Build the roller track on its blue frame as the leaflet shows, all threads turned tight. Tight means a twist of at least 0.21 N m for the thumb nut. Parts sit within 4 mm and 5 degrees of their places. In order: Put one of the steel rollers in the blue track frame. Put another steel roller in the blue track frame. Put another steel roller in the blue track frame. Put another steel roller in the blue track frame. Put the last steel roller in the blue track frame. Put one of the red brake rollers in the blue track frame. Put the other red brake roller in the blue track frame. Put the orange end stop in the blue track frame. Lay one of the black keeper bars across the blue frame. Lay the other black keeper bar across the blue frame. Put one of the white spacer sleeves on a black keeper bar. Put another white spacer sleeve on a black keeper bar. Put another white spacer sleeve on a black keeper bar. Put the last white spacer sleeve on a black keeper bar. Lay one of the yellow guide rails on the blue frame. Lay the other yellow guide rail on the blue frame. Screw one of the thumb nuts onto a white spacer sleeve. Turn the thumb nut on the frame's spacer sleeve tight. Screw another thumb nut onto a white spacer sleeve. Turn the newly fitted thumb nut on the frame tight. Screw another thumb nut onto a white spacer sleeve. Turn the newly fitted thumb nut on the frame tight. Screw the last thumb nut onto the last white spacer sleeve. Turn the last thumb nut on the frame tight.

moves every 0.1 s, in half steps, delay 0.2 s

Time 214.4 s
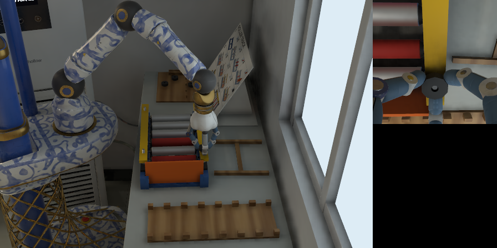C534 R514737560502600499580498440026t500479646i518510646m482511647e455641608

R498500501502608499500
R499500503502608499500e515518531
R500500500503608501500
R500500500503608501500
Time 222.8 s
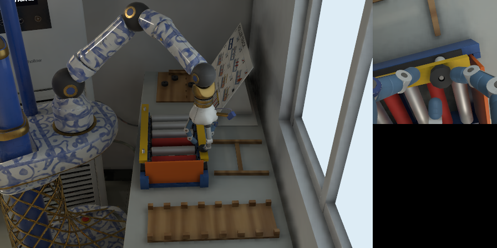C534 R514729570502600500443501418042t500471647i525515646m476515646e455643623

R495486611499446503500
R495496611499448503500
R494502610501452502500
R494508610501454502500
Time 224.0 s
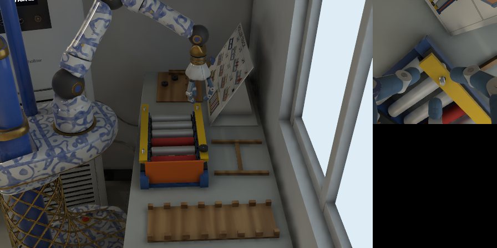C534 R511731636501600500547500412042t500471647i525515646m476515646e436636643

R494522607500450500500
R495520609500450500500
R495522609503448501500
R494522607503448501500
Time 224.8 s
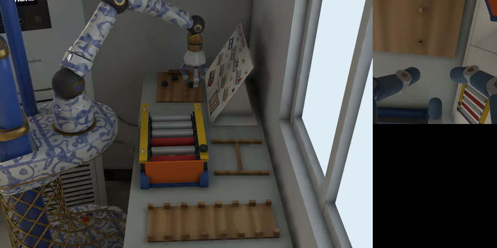C534 R508741681500600500595500469042t500471647i525515646m476515646e438648657

R495524595503454501500
R496526578502460499500
R497528548502476499500
R499524522
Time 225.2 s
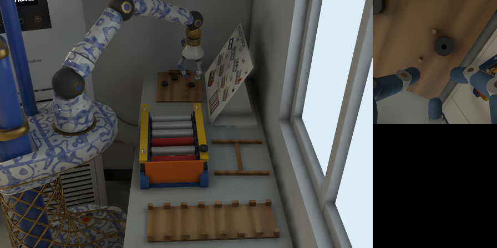C534 R507746702499600499600501504042t500471647i525515646m476515646e441658664

R502514503
hold
hold
hold
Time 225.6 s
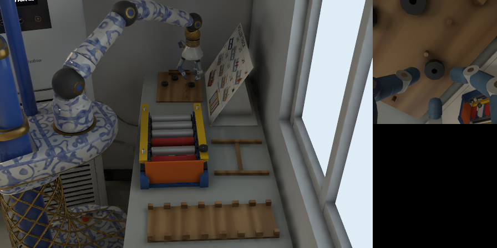C534 R507750707499600500599501511042t500471647i525515646m476515646e442661665

R500502500500494500500
R498508501500488500500
R498514501500480500500
R497518499502476499500e498504504
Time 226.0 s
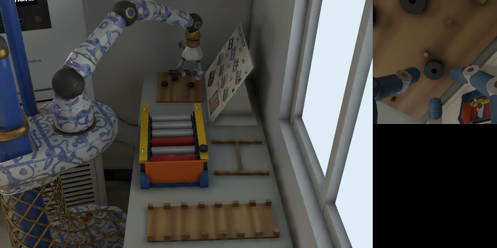C534 R507751707499600500599501515042t500471647i525515646m476515646e443661665

R498526501502482499500
R498532501500490500500
R500534500
R499528498
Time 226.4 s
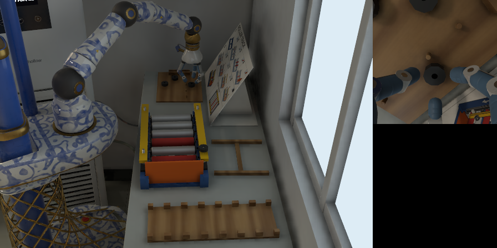C534 R507756707500600500596500527042t500471647i525515646m476515646e443663666

R500516500
R500504500
R500500500
hold
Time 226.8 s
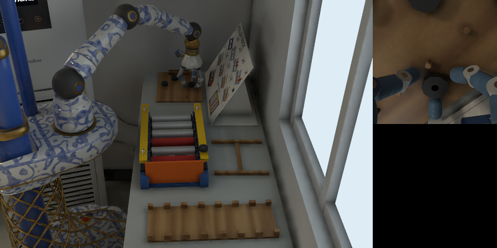C534 R507760707500600500596500527042t500471647i525515646m476515646e444665667

Rt500503500i498499500m501499500
Rt500505500i493496500m506496500
Rt500505500i492495500m508495500
Rt500505500i496498500m503498500
Rt500505500i496498500m504498500
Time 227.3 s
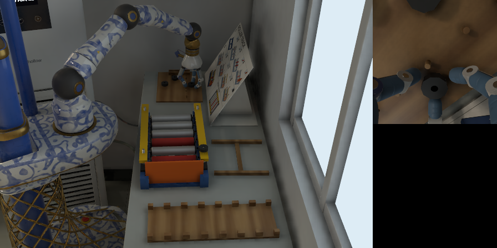C534 R507760707500600500596500527031t500476647i520512647m480512646e444665667

Rt500502499i497498499m502498499
Rt500504498i493495497m507496497
hold
R500496500t500506498i492496497m507496497
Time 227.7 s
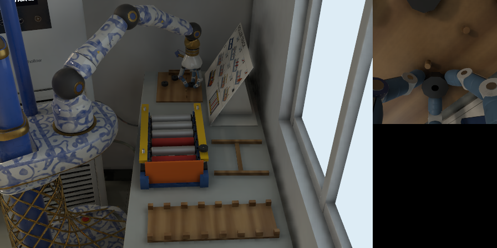C534 R507760707500600500596500527027t500478647i518511647m481511646e444665667

R499482498
R500464491500498500500
R490458458500490500500
R479460422500482500500
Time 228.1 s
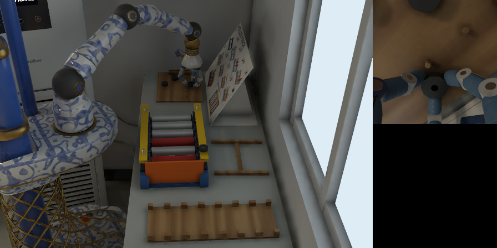C534 R506758707500600500596500528026t500478646i518511647m482510646e443663666

R471464401500476500500
R469466393500474500500
R470468391498474501500
R469468389498474501500
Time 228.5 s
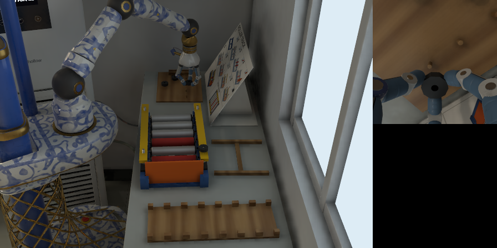C534 R502750691500600501592500540026t500478646i518511647m482510646e437646656

R470470391498474501500
R470468391498474501500i493495497m507497498
R470468391498472501500
R470470391498472501500
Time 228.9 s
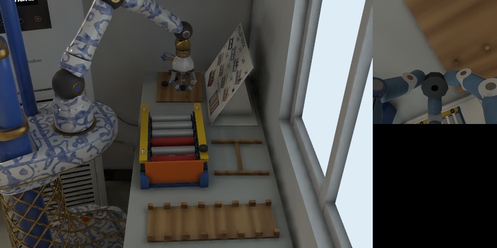C534 R495742665500600501581499558026t500478646i518511647m482510646e432633641

R470472388498474501500
R470472388498474501500
R470474388498474501500
R470476388497474499500
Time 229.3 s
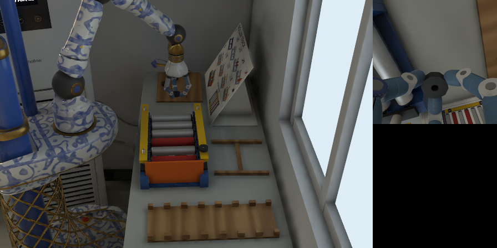C534 R489737645500600501570499571026t500478646i518510647m482511646e425625626

R470478388497474499500
R469480389498474501500
R469484386497474502500
R469484386497474502500
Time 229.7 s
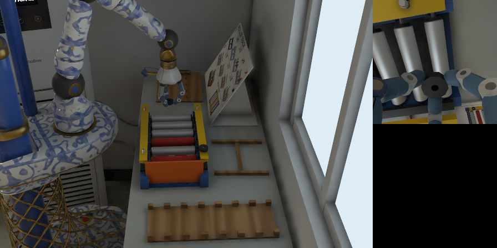C534 R482732623501600501556499583026t500478646i518510647m482511646e416620614

R469486386498474501500
R469486386498474501500
R471486385498474501500
R469486386498474501500
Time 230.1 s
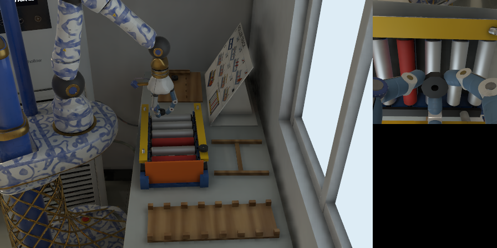C534 R475729597500600501537499593026t500478646i518510647m482511646e410619607

R469488386497474499500m508498497
R469488386497474499500
R472488394498474501500
R476492405498476501500
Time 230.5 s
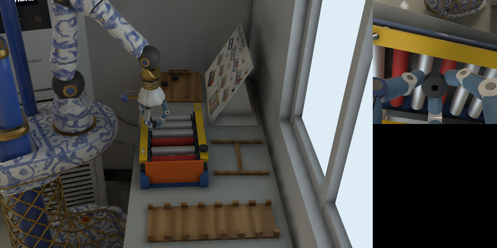C534 R468727573501600501519499598026t500478646i518510647m483511646e407618603

R482498432498484501500i492497496m507496497
R490504458
R495504480
R499502494
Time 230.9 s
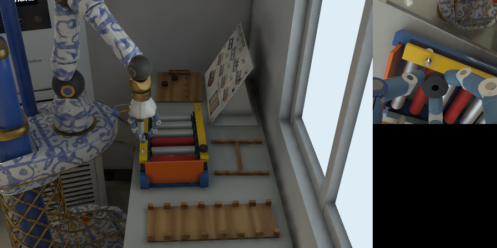C534 R464726560500600501507499600026t500478646i518511647m483511646e411619602

R500500500497500499500
hold
hold
R501512502
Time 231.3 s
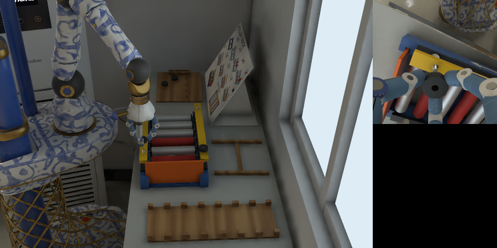C534 R464726558500600500507500600026t500479646i518511646m482511646e411619602

R501524502
R503528501
R503524501
R501518502
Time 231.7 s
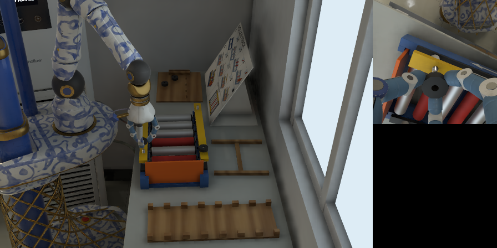C534 R464730558500600500507500600026t500479646i518511646m482511646e415620602

R500516500
R500514500
R500512500499500498500e513502506
R498508501e508502507
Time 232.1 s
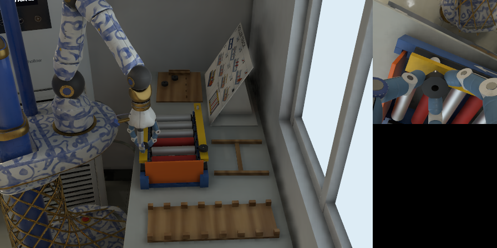C534 R464734558500600500507500600026t500479646i518511646m482511646e418620602

Re504500502
hold
hold
R500504500t500506498i490495496m509496496
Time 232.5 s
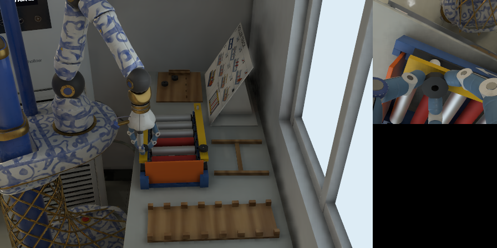C534 R464735558501600499507501600026t500479646i518511646m482511646e419620603

R499508498500504500500t500508497i488494495m512495495
R499508498500518500500m512495494
R498502501502534499500
R498502501502564499500
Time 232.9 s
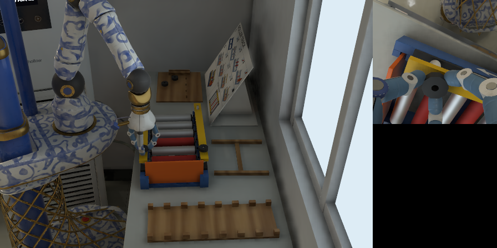C534 R464736558501600499512501599026t500479646i518511646m483511646e420621603

R498502501503592501500m511494495
R498502501501604502500
R498502501501606502500
R499502503500608500500
